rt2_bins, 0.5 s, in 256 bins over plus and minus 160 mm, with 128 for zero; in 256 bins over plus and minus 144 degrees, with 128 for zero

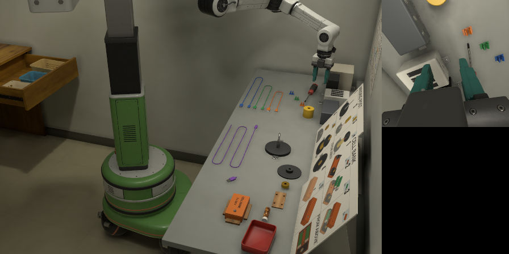R 858 -41 152, 0 0 -100, -80 60 0, 46. Base. Camera 85 -1918 1008, 6 86 -50, 100 -8 -1

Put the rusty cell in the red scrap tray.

0 128 128 128 128 128 128 131 88 35 124
